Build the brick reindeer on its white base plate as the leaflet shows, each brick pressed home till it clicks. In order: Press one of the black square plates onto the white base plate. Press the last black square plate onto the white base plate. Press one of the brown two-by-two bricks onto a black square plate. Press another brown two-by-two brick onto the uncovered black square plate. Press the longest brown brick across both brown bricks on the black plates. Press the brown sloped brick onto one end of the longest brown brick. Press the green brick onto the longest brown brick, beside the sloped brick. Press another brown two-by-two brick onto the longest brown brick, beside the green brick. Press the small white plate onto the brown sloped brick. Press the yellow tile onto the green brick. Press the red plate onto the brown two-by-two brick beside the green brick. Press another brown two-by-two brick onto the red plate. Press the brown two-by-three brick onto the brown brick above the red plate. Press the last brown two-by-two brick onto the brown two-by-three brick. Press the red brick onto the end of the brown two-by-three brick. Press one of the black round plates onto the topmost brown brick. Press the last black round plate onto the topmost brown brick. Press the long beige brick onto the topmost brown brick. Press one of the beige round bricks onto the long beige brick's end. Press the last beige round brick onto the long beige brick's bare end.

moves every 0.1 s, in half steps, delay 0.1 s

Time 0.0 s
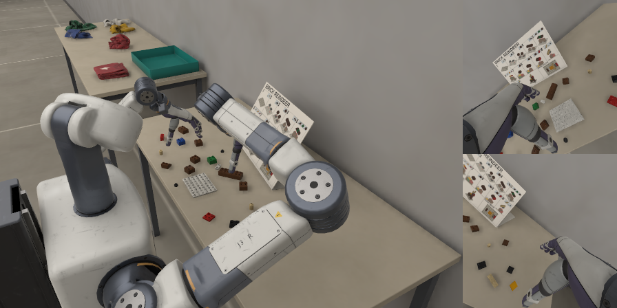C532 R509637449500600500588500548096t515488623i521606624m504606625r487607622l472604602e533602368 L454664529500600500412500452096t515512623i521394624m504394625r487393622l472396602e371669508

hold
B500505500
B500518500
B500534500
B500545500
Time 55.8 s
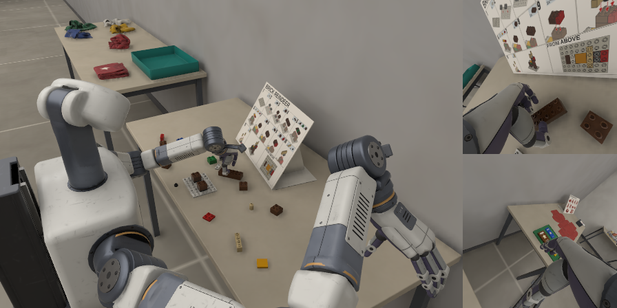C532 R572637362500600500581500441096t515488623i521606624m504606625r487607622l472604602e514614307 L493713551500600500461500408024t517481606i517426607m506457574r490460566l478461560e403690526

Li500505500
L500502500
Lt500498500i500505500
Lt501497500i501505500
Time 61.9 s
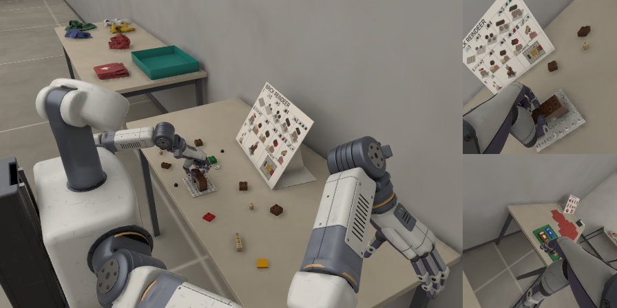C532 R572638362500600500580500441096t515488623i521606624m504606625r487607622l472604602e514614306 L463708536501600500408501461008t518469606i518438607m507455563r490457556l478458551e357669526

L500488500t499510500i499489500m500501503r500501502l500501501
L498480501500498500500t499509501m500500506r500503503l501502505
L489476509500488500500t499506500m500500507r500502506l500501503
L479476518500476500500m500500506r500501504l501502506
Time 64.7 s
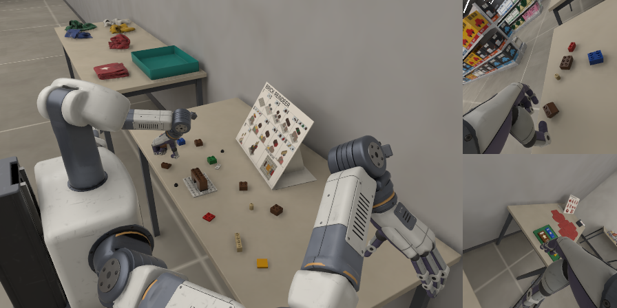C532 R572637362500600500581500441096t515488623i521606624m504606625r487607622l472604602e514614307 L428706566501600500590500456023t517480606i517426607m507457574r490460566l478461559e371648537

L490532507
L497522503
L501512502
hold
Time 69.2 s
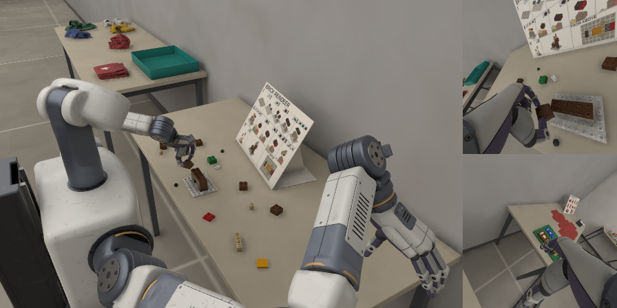C532 R572637362500600500581500441096t515488623i521606624m504606625r487607622l472604602e514614306 L452698542499600501452500412016t517475607i518433608m507455563r490457556l478458551e358638532

L534498468497558499500
L536498467499558498500
L536502467500550500500
L535506469500542500500
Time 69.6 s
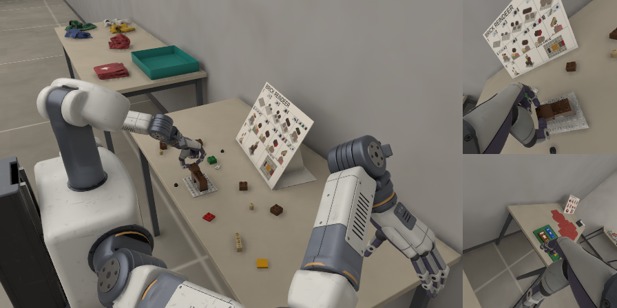C532 R572637362500600500581500441096t515488623i521606624m504606625r487607622l472604602e514614307 L460697535500600500421500439016t517475607i518433608m507455563r490457556l478458551e358637532

L530514474500528500500
L522520480
L512518488
L505512496499500498500
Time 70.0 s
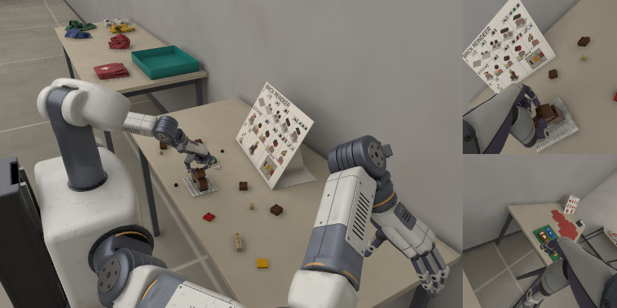C532 R572637362500600500581500441096t515488623i521606624m504606625r487607622l472604602e514614306 L466700530499600500410500457016t517475607i518433608m507455563r490457556l478458551e362641534

L500506500
hold
hold
hold
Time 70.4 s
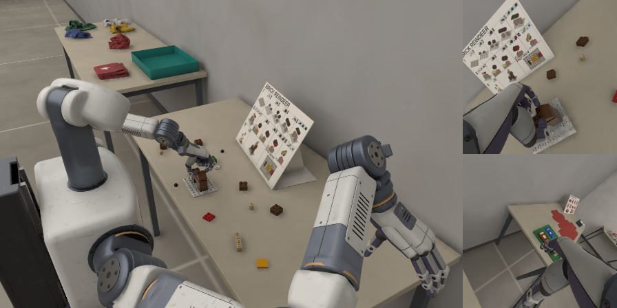C532 R572637362500600500581500441096t515488623i521606624m504606625r487607622l472604602e514614307 L466701529500600500409500457016t517475607i518433608m507455563r490457556l478458551e363642534

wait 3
L499502503500496504500
L499504503501494506500
L501504502
hold
L500504500500498500500
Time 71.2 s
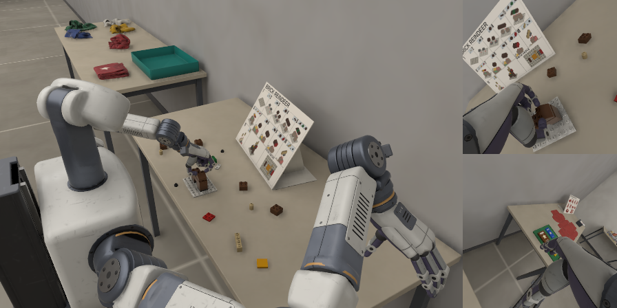C532 R572637362500600500581500441096t515488623i521606624m504606625r487607622l472604602e514614306 L466702529498600500411498455016t517475607i518433608m507455563r490457556l478458551e364643535

L500506500
L500512500500500500500
L499520498
L497526499
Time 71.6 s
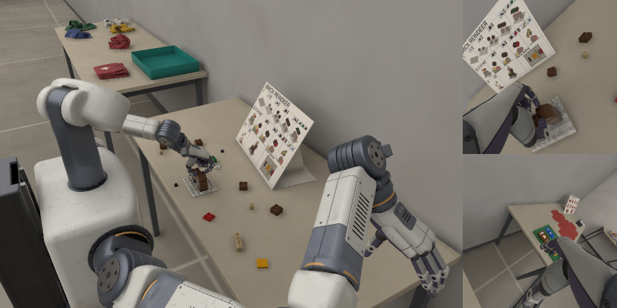C532 R572637362500600500581500441096t515488623i521606624m504606625r487607622l472604602e514614307 L466703529498600500411498454016t517475607i518433608m507455563r490457556l478458551e364643535

L497530497
hold
hold
L498520501
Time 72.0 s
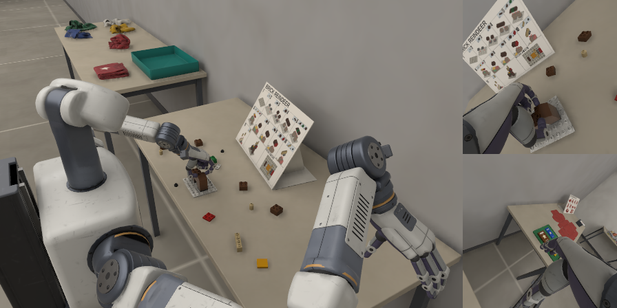C532 R571637362501600500581500441096t515488623i521606624m504606625r487607622l472604602e514614306 L466705529498600501411499455016t517474606i518432607m507455563r490457556l478458551e364643535

hold
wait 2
L498510501t501490497i501512496
L500502500t500497499i500504499
L500498500t500501500i500499500
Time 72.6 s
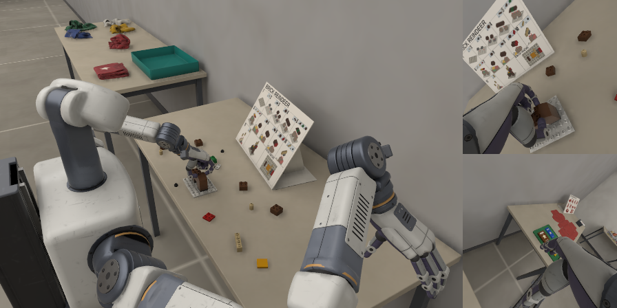C532 R572637362500600500581500441096t515488623i521606624m504606625r487607622l472604602e514614306 L466705529498600500411498455016t517474606i518432607m507455563r490457556l478458551e364644535

L500494500t500504501i500497500
L500486500t500506500i500495500
L501476502
L504464518i499497500m500501504r500501502l500501501
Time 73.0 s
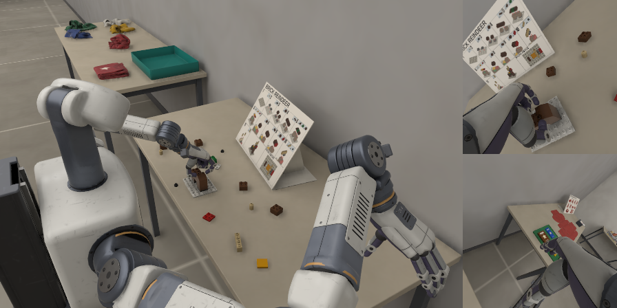C532 R572637362500600500581500441096t515488623i521606624m504606625r487607622l472604602e514614307 L466703529498600500411498455022t517479606i518428608m507455563r490457556l478458551e364643535

L506460539m500500506r500502506l501502505
L509476570i499499500m500500506r500502505l500502504
L514502596499500498500m500500506r500501507l501502504
L516522611m500501505r500501505l500501504
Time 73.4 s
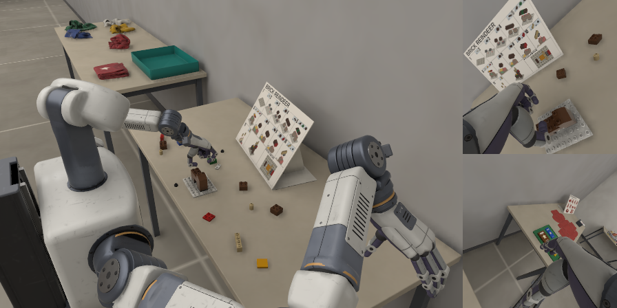C532 R572637362501600500581500441096t515488623i521606624m504606625r487607622l472604602e514614307 L467697539498600500411498455024t517480606i517426607m507455569r490459561l478460555e364642535

L516532611501502497500m500501504r500501504l501500504
L516536609r500500502
L517536606501500497500r500500501e532518512
L515538594l500500501
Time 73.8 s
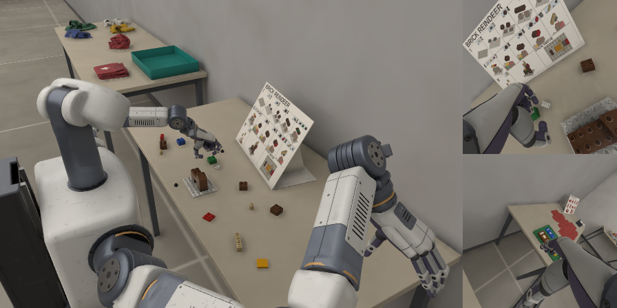C532 R572637362500600500581500441096t515488623i521606624m504606625r487607622l472604602e514614307 L471703562499600500410499456024t517480606i517426607m507457574r490460565l479461559e368646536

L512534576
L507534550
L504528529
L501520513
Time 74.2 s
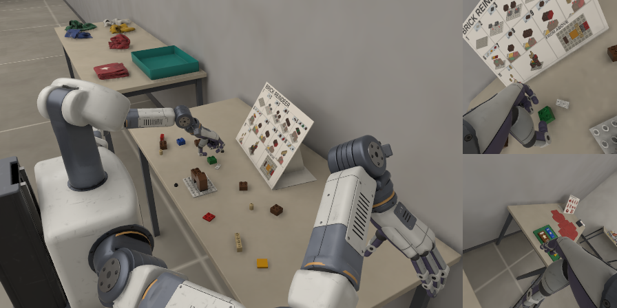C532 R572637362500600500581500441096t515488623i521606624m504606625r487607622l472604602e514614306 L473710576500600500411499455024t517480606i517426607m507457574r490460566l478461560e375650538

L502512504
L500506500
hold
hold
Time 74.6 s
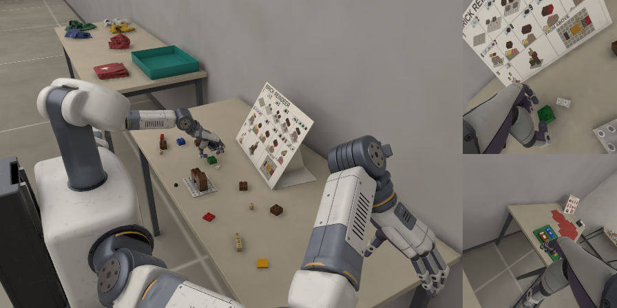C532 R572637362500600500581500441096t515488623i521606624m504606625r487607622l472604602e514614306 L473713577500600500411500455024t517480606i517426607m507457574r490460566l478461560e376651538

L500500500
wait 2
L500510500t500496500i500505500
L502518499
L501516497i500505500
Lt500497500i500505500
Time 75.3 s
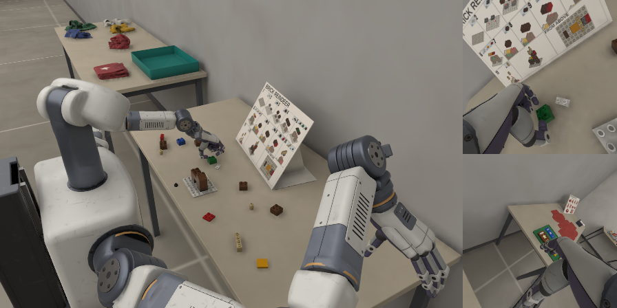C532 R572637362500600500581500441096t515488623i521606624m504606625r487607622l472604602e514614306 L473715577500600500411500455020t517478606i517430607m507457574r490460566l478461560e376652538

L500500500i500505500
Lt500497500i500505500
Lt501497500i501505500
Lt501497500i501505500
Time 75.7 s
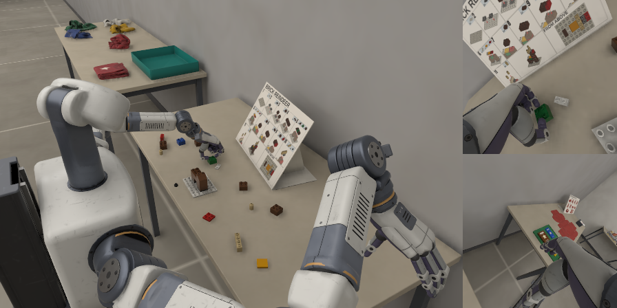C532 R572637362500600500581500441096t515488623i521606624m504606625r487607622l472604602e514614306 L473715577500600500411500455013t517475606i518435608m507457574r490460566l478461560e376652538

Lt501497500i501505500
Lt500496500i500505500
Lt500501500i500501500
Lt500497499i500503498r500500499l501500499
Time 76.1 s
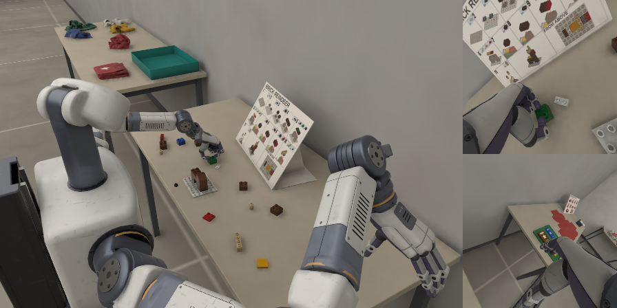C532 R572637362500600500581500441096t515488623i521606624m504606625r487607622l472604602e514614306 L474715577500600500411500455008t518472607i518440608m507457574r490460566l478461560e376652538

Lt500495497i501506496m500500497r500500497l501500497
Lt500496499i501503498
L500500500i501504498m500500497r500500497
L500494500t500499498i501505497m500500497r500500497l500500498
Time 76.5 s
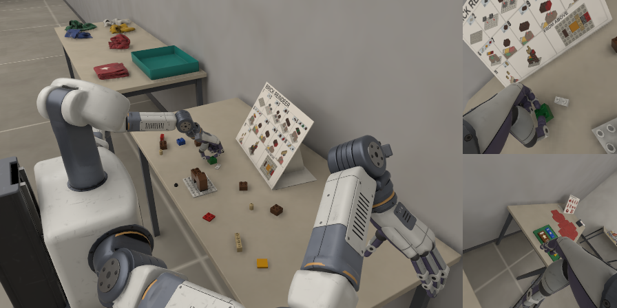C532 R572637362500600500581500441096t515488623i521606624m504606625r487607622l472604602e514614307 L474715577500600500411500455007t518470607i518439608m507456572r490460563l479461557e376652538

L500486500m500500497l500500498
L498466496m500500497r500500497l500499498
L496450486t499498499m500500497r500500497l501499498
L488438459
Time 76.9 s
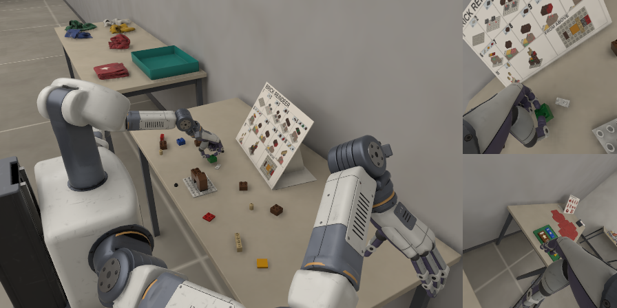C532 R572637362500600500581500441096t515488623i521606624m504606625r487607622l472604602e514614306 L473712577500600500411500455008t518471606i518439608m507456568r490460561l479461555e375651538

L483440431500502500500m500500497r500499498l500499498
L476450412t500497498i501506498
L474462402t500496497i501507497m500499498r500499498l500499498
L473476396498502501500t500495497m500499498
